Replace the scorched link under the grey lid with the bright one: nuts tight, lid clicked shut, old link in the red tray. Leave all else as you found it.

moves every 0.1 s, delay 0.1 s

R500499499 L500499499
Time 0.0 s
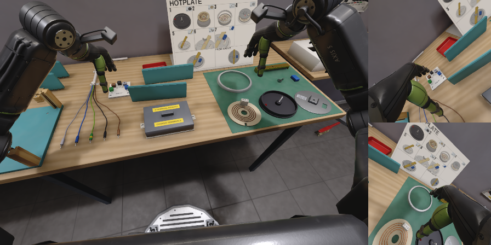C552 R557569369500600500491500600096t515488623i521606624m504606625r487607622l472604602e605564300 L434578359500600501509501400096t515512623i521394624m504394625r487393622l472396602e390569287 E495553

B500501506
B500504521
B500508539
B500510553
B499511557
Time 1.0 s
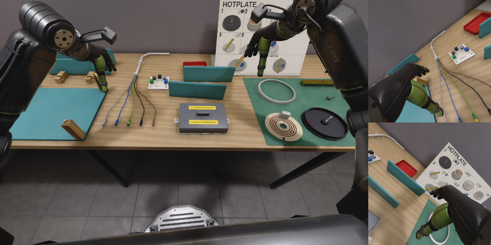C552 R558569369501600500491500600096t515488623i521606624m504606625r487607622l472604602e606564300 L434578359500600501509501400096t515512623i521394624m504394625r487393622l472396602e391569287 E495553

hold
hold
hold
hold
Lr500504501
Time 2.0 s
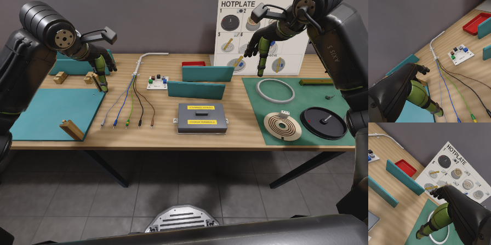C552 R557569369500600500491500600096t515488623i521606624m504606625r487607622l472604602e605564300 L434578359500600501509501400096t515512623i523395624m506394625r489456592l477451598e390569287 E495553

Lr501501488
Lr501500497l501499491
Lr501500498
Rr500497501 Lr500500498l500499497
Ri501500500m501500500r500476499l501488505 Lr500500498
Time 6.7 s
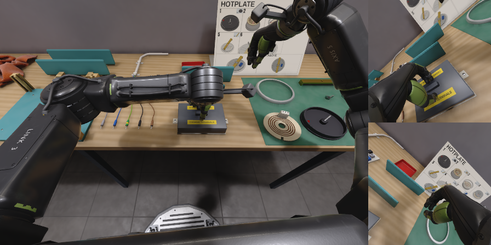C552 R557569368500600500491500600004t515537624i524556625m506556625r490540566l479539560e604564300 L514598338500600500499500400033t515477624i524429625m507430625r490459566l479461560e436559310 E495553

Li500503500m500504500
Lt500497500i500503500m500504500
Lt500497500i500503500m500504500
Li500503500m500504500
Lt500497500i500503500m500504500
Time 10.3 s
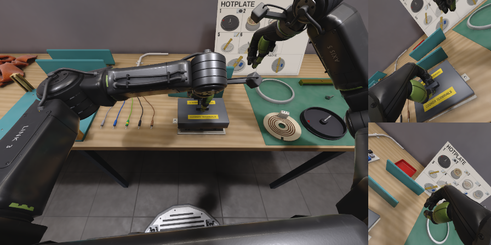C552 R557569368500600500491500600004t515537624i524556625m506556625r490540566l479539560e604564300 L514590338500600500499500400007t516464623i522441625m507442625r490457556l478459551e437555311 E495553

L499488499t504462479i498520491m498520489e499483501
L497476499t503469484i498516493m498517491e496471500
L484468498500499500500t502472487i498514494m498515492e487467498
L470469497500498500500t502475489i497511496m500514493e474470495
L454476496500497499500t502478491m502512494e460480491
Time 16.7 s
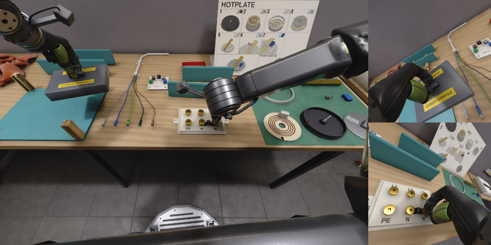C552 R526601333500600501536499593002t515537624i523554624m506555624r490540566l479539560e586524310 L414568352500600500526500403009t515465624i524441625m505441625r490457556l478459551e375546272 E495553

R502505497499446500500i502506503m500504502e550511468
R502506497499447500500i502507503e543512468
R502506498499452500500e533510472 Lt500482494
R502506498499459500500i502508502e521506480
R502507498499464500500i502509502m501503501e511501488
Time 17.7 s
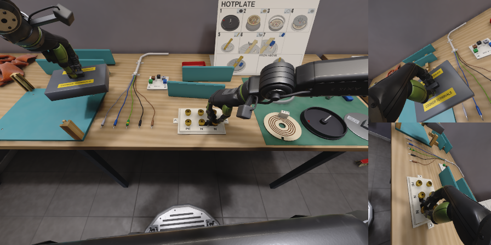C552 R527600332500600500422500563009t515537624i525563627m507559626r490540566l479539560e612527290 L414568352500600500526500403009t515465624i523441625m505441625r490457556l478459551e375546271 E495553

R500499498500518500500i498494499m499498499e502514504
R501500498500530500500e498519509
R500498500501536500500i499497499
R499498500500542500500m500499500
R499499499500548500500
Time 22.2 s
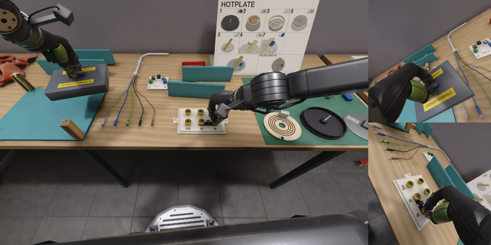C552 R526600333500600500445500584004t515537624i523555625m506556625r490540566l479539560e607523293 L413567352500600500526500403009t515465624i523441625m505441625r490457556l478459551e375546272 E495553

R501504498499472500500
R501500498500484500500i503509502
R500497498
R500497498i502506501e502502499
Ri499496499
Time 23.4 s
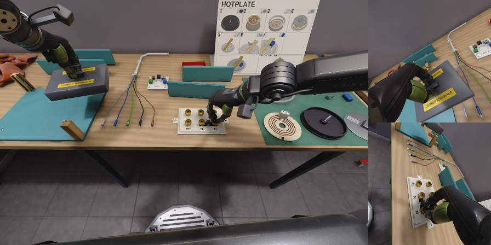C552 R527599332500600500422500563005t515537624i524557625m507557625r490540566l479539560e610521289 L414568352500600500526500403009t515465624i523441625m505441625r490457556l478459551e375546271 E495553

hold
hold
R500500498500513500500e503510502
R500500497500526500500e504520506
R500499498500532500500e501524511
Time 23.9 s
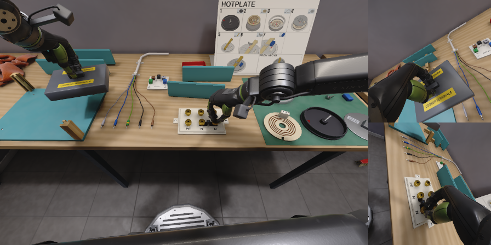C552 R527600332500600500431501572005t515537624i524557625m507557625r490540566l479539560e610522289 L414568352500600500526500403009t515465624i523441625m505441625r490457556l478459551e375546271 E495553

R500498499500536500500e492518517
R500499499500543500500
R499499499500549500500
R499499500500554499500
R499500499500559499500e442491537
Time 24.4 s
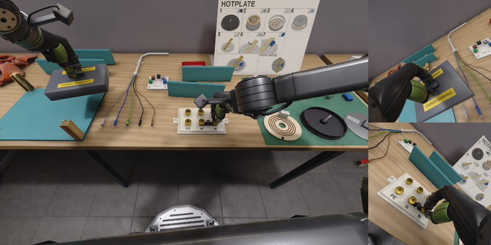C552 R527599332499600499500501600005t515537624i524557625m507557625r490540566l479539560e603528300 L414567352500600500526500403009t515465624i523441625m505441625r490457556l478459551e375546271 E495553

R499500499500560499500
R499499500500560499500e445493523
R500500499499561498500e447483514
R501499499499562499500e455485508
R500498500500561499500
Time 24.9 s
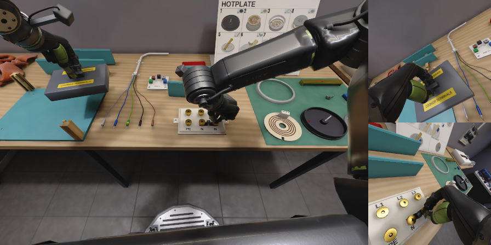C552 R526600332500600500589500545005t515537624i524557625m507557625r490540566l479539560e575524313 L414568352500600500526500403009t515465624i523441625m505441625r490457556l478459551e375546271 E495553

R501499500500560499500
R501500500500560500500
R502500500500560500500
R502499500500560500500
R502499500500560500500
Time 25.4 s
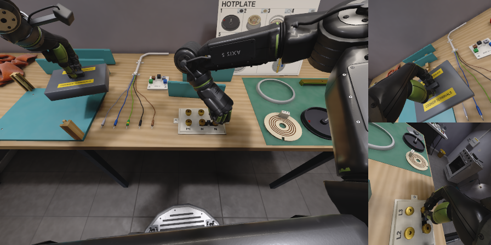C552 R526599333500600500579500439005t515537624i524557625m507557625r490540566l479539560e567528316 L414568352500600500526500403009t515465624i523441625m505441625r490457556l478459551e375546271 E495553

R502499499500561500500
R502499499500561500500
R503499499500559500500e536501488
R503500498500557500500
R502503498500537500500
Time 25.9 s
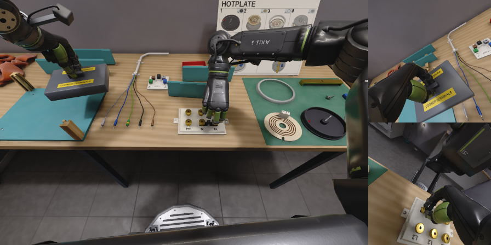C552 R527599333500600500480500402005t515537624i524557625m507557625r490540566l479539560e580531314 L414568352500600500526500403009t515465624i523441625m505441625r490457556l478459551e375546271 E495553

R501507499500512500500
R499506499501480501500
R499506500501454501500
R500506501501441500500e459502516
R500506501501438500500i500501501m499501501e461497512
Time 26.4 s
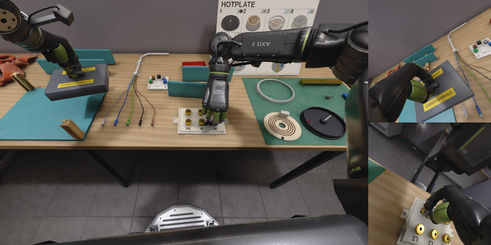C552 R526600333499600500499500400004t515537624i524556625m507556625r490540566l479539560e581533314 L414568352500600500526500403009t515465624i523441625m505441625r490457556l478459551e375546272 E495553

R501506501501437500500
R501506500501437500500
R501507500501438501500
R500507500500438501500e492491499
R500507500500438501500i501501501e498489497
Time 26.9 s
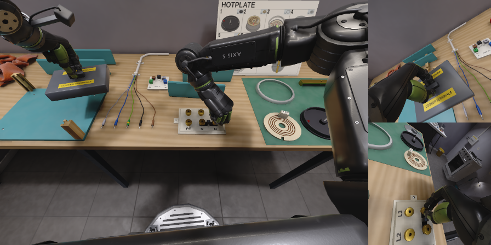C552 R527600333500600500589500455004t515537624i523556625m506556625r490540566l479539560e568529318 L414568352500600500526500403009t515465624i523441625m505441625r490457556l478459551e376546272 E495553

R500507500500437500500m501501500e506489495
R500507499500437501500i501502501e515491493
R500507498500438501500e524492491
R500507498499437501500i501504501m500501501e533495488
R500507497499437500500e541498484
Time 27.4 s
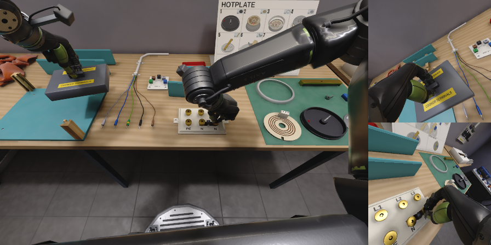C552 R527600333500600501579500561003t515537624i523554625m506556625r490540566l479539560e574522314 L414568352500600500526500403009t515465624i523441625m505441625r490457556l478459551e375546272 E495553

R500506497499438500500i502505502e549503478
R501506496499438500500m500502501e556508472
R502506496499440500500i502506502e555512468
R502507496499443500500e548513467
R502507496500450500500i502506502e535511472
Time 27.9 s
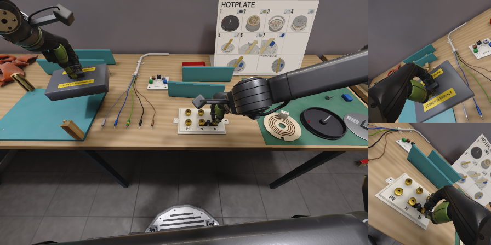C552 R527600333500600500483500599004t515537625i524555625m506557625r490540566l479539560e599523300 L414568352500600500526500403009t515465624i523441625m505441625r490457556l478459551e375546272 E495553

R502507496500459499500i502506502m500502501
R502507496499465499500i502506502
R502507497499467499500i501506501
R502503497500477500500
R502498497i501506501
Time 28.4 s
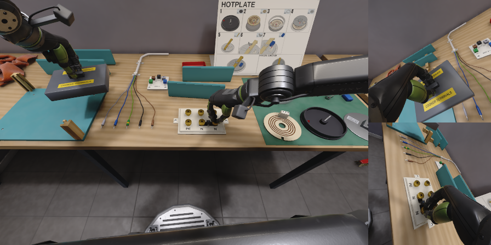C552 R527600333500600500425500566005t515537624i524556625m506558625r490540566l479539560e611524290 L414568352500600500526500403009t515465624i523441625m505441625r490457556l478459551e375546272 E495553

R501497497500497499500m501500500 Lt502481492m500509496
R500497498500499499500i499497500e501502500
R500499498500510499500i499496499m500498499e502510503
R500500498500524499500i499496499e502519507
R500499499501532500500e499522511
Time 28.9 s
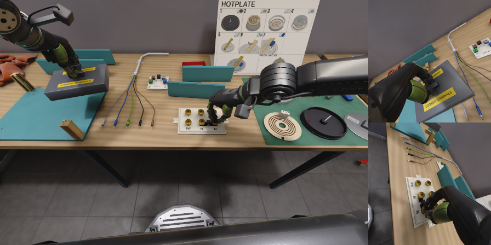C552 R527600332501600499430501571006t515537624i524558626m507557625r490540566l479539560e612525289 L414568352500600500526500403009t515465623i524441625m506441625r490457556l478459551e375546271 E495553

R500499500501536500500i500499500e493522517
R499499500500544500500e478515528
R499499500500552500500
R498499500500557499500
R499499500500560499500e441487537
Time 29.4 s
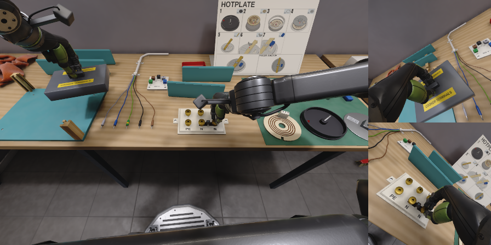C552 R527599332499600499502501600005t515537624i524557626m506557625r490540566l479539560e604534300 L414568352500600500526500403009t515465623i524441625m506441625r490457556l478459551e375546271 E495553

R499499499500561499500e440485530
R500499499500560498500e442477520
R500500499499561498500e444473512
R501499500500561499500e454478506
R501498500500562499500e465486503
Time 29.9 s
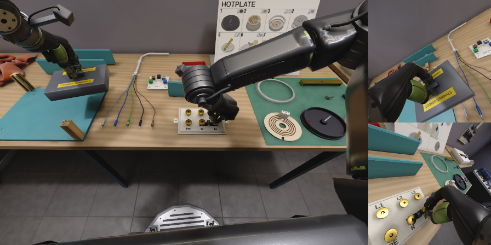C552 R526600332500600500590500543005t515537624i524557626m506557625r490540566l479539560e575524314 L414568352500600500526500403009t515465623i524441625m506441625r490457556l478459551e375546271 E495553

R501498501500561500500
R501499501500560500500
R502500500500559500500e499510504
R502499499500559500500
R501499499500560500500
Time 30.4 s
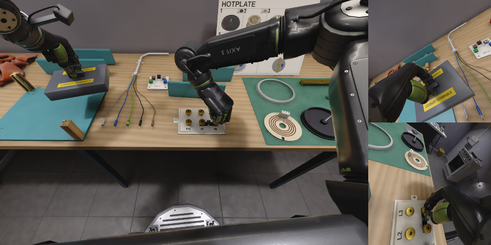C552 R526599333500600500578500437005t515537624i524557626m506557625r490540566l479539560e565524316 L414568352500600500526500403009t515465623i524441625m506441625r490457556l478459551e375546271 E495553

R502499499500560500500
R503499499500560500500
R503499499500561500500
R502499498500556500500
R502499498500535500500
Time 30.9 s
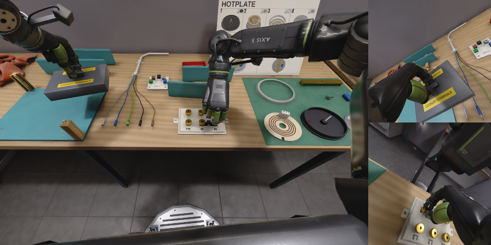C552 R527599333500600500478500402005t515537624i524557626m506557625r490540566l479539560e579528313 L414568352500600500526500403009t515465623i524441625m506441625r490457556l478459551e375546271 E495553

R501499498500513500500
R500499499500502501500
hold
hold
hold
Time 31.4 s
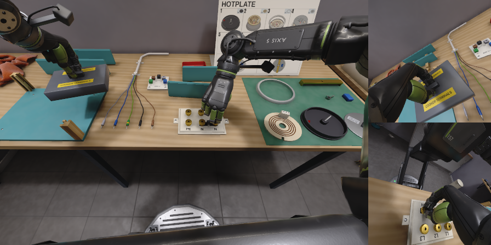C552 R527599333500600500458500409005t515537624i524557626m506557625r490540566l479539560e586528310 L414568352500600500526500403009t515465623i524441625m506441625r490457556l478459551e375546271 E495553

hold
hold
R501499498 Lt501482494i498509497m500510495
hold
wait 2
R501504500
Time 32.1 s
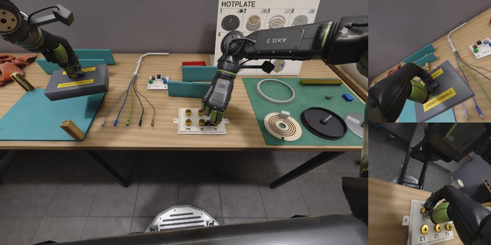C552 R527599332500600500458500409005t515537624i524557626m506557625r490540566l479539560e586528310 L414568352500600500526500403009t515465624i523441625m507441625r490457556l478459551e375546271 E495553

R501509500500496500500
R501507500500475500500
R501506501501453500500
R500506500500441500500m500502502
R500505500500439500500t499499500e462498511
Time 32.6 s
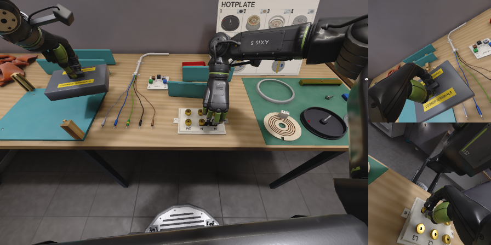C552 R527600333499600501502501400003t516538624i524557626m506555624r490540566l479539560e579530314 L414568352500600500526500403009t515465624i523441625m507441625r490457556l478459551e375546272 E495553

R500505499500439500500m500503503
R500505499500439500500
R500505498500439500500m500505503
R500505498500439500500t498499500e492490498
R500505498500438500500m501506503e498487496
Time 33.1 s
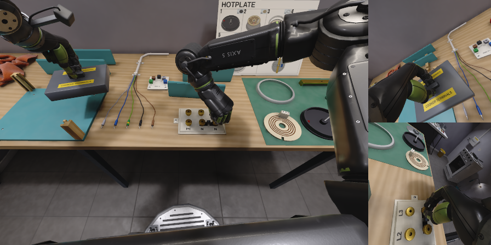C552 R527600333500600500591500458003t516537624i524557626m506554624r490540566l479539560e567526317 L414568352500600500526500403009t515465624i523441625m507441625r490457556l478459551e375546271 E495553

R500504497500439500500t497498501m501507504e507488494
R501504497500438501500i500499499m501508504e516490492
R502504497500438501500e525492490
R502505497499439500500m501508504e533494488
R502505497499438500500m501509505e542497483
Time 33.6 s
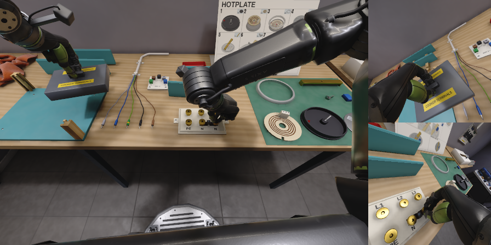C552 R526600333499600500577500563003t515537625i524557625m506554624r490540566l479539560e573519312 L414568352500600500526500403009t515465624i523441625m507441625r490457556l478459551e376546272 E495553

R503505497500439500500i499499500e551502478
R503505497500439500500m501510505e556508473
R503505497500442500500m501511505e554512469
R503505497499445500500t498498500e549512468
R503505497500453500500i500499500m501512505e534510474
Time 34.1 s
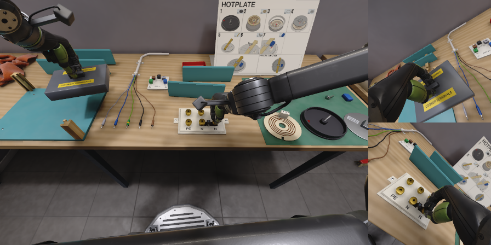C552 R526600333500600500480500598003t515537625i523557625m506554624r490540566l479539560e599520300 L414568352500600500526500403009t515465624i523441625m507441625r490457556l478459551e375546272 E495553

R503505498500462501500t498498500m501512505e519500481
R503505498499468501500e508493487
R503505498499469500500t500500499m501512506
R502502499499478500500t502501500
R502497499499490500500e502500497
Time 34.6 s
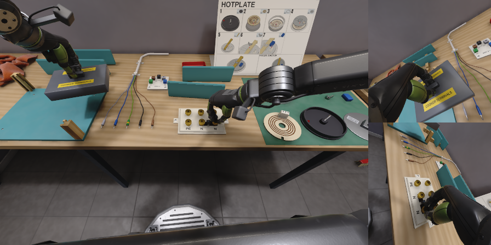C552 R527600332500600501425500566006t513536624i524558626m506556625r490540566l479539560e608518290 L414568352500600500526500403009t515465624i523441625m507441625r490457556l478459551e375546272 E495553

R502496499i500497499m501512505
R501498499500500501500
R500500498500509500500i500501500m500506501e503507502
R500500498500521500500m500497499e505517505
R500499499500529500500m499491496e504523509
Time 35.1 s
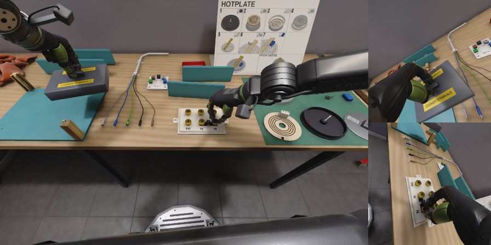C552 R527599332501600499428501569010t515536625i524556625m507567630r490540566l479539560e609519289 L414568352500600500526500403009t515465624i523441625m507441625r490457556l478459551e375546271 E495553

R500499499500532500500m499491496e499523514
R499499499500541500500m499493497e488524524
R499499499500551500500m500493497
R499499499500557499500m500498499
R498499499500559499500
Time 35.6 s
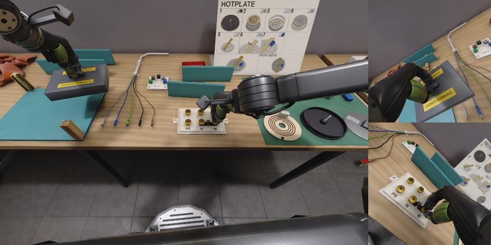C552 R527599332499600499495501600006t515536625i524557625m506557625r490540566l479539560e604529299 L414568352500600500526500403009t515465624i523441625m507441625r490457556l478459551e375546271 E495553

R498499500500561499500e440491533
R499499500500561499500e443491525
R500499499499561498500e447486516
R501500499499560499500e454483508
R501499500500561499500
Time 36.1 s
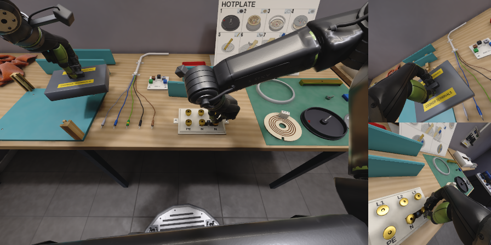C552 R526599332500600500587501548006t515536625i524557625m506557625r490540566l479539560e576524313 L414568352500600500526500403009t515465624i523441625m507441625r490457556l478459551e375546271 E495553

R501499501500561499500
R501500500499560500500
R502500500500559500500
R502500500500560500500
R502500500500560500500
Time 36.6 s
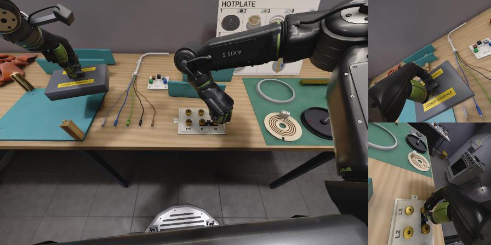C552 R527599333500600500582500442006t515536625i524557625m506557625r490540566l479539560e567527316 L414568352500600500526500403009t515465624i523441625m507441625r490457556l478459551e375546271 E495553

R502499500500560500500 Lt502481493i500508497
R502499499500560499500
R503499499500560499500e534501489
R503499499500559500500
R502502499500543500500
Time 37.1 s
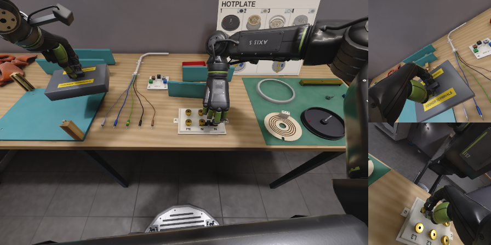C552 R527599333501600500484500401006t515536625i524557625m506557625r490540566l479539560e579531314 L414568352500600500526500403009t515465624i524441625m507441625r490457556l478459551e375546271 E495553

R501507498
R500507498501486501500
R500507500501458501500
R500506501501443500500t500501500m500501501e460502516
R500506501501438500500i501502501e461497512
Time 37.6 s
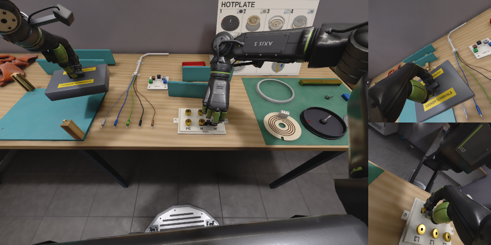C552 R527600333499600500495500400004t515536625i523555624m506556625r490540566l479539560e582532314 L414568352500600500526500403009t515465624i524441625m507441625r490457556l478459551e375546272 E495553

R500506500501437500500e467496508
R500506499501438500500i501502501m500501501e475496505
R500506499500438501500m500502501e483493502
R500506499500437501500i501503502e490490499
R500506499500437500500t499500499
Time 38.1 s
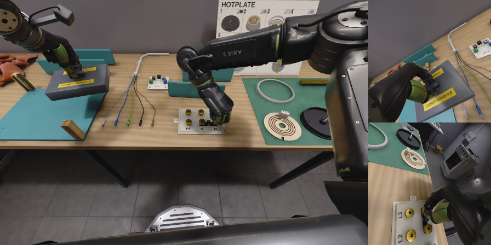C552 R527600333499600500587500451004t515537625i523555624m506556625r490540566l479539560e568529317 L414568352500600500526500403009t515465624i524441625m507441625r490457556l478459551e375546272 E495553

R500506498500437500500
R500506498500438501500i501504502
R501506498499438501500i501505502m501502501
R501506497499438500500t500500501e530492488
R501506497499438500500e538494484
